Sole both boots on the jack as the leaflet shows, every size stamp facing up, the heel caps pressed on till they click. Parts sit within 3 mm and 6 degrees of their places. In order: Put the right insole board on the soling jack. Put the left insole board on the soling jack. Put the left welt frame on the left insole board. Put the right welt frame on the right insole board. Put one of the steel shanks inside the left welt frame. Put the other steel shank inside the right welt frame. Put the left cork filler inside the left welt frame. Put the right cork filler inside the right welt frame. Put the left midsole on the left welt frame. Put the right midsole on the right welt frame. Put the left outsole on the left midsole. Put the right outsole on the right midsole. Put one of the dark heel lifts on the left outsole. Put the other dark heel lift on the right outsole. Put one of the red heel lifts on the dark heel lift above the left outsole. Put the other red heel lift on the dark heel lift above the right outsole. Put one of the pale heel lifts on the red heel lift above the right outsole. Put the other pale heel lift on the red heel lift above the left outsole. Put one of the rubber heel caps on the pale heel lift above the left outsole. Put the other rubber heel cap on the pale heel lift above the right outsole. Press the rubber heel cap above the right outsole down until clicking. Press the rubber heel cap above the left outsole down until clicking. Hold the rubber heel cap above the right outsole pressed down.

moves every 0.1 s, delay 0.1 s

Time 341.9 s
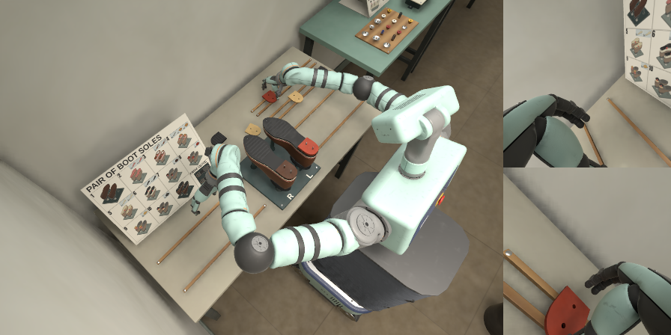C562 R520778497501600500431500572073t512496604i518582605m503582605e609732462 L461734345498600502567499574067t513500605i517421605m504421606e501679291

R502514499
R501508499
R501503499
hold
hold
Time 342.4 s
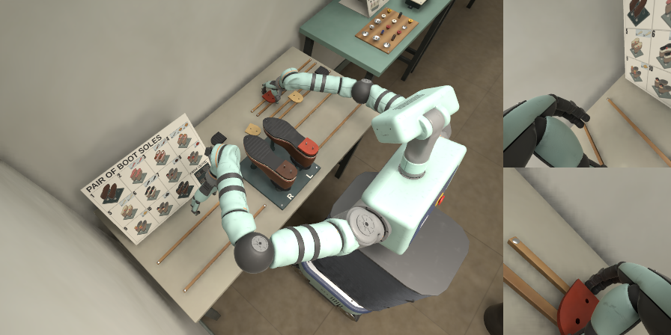C562 R520784497501600500431500572069t513498604i518580605m503580605e609735460 L461734345498600502567499574067t513500605i517421605m504421606e501679291

Rt500503500i500497500m500497500
Ri500498500m500498500
Rt500508501i500495501m500497501
Rt500501500i500499500m500499500
Rt500505500i500497500m500498500
Rt500508500i500495500m500497500
Rt500511500i500493500m500496500
Rm500496500
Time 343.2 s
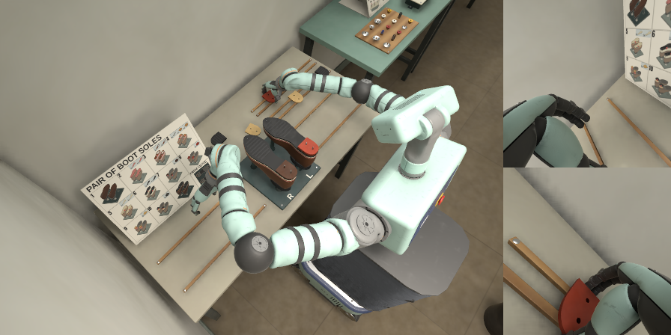C562 R520784497501600500431500572061t512503605i518577605m503578605e609735460 L461734345498600502567499574067t513500605i517421605m504421606e501679291

Rt501511500i500491500m500495500
Rm500495500
hold
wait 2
R502497500
R502491499
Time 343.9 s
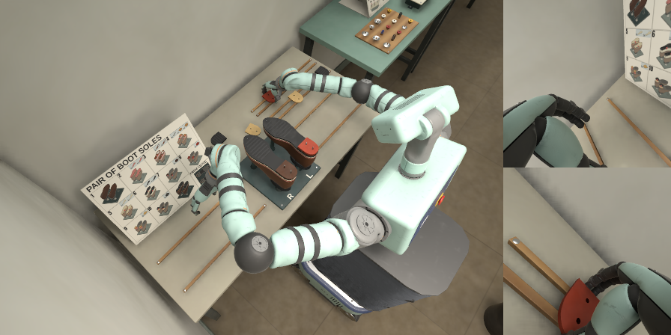C562 R520784497501600500431500572060t513503605i518576605m503576605e609735460 L461734345498600502567499574067t513500605i517421605m504421606e501679291

R502484497
R503476490500497500500
R505470481500494500500
R507467471500493500500e512491509
R507465464500492500500e511489508
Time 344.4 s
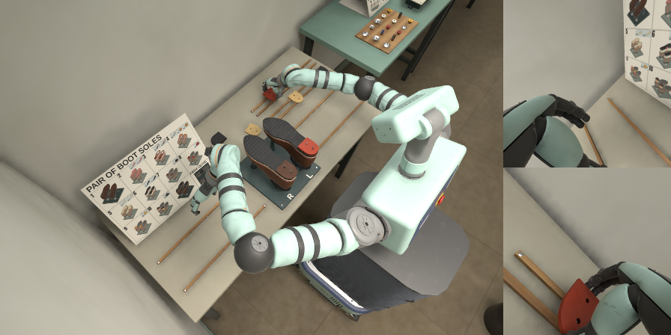C562 R521772491500600500427500568060t513503605i518576605m503576605e614731464 L461734345498600502567499574067t513500605i517421605m504421606e501679291

R507465460500492500500
R507465459499492500500
R507466459499493500500
R507467458499494499500
R506468457499496499500
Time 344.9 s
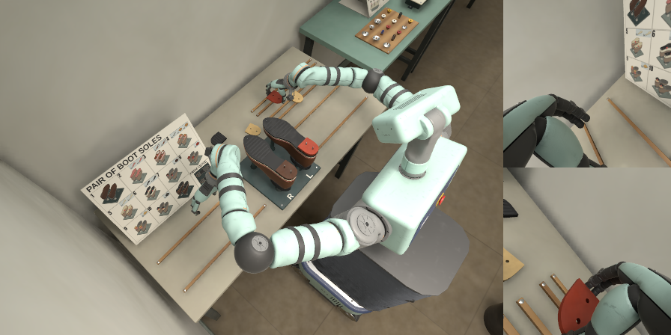C562 R525754469500600501418499557060t513503605i518576605m503576605e617725467 L461734345498600502567500574067t513500605i517421605m504421606e501679291

R505469457500497500500
R505470455
R505472454499500499500
R504475452499502499500
R503478451499503500500
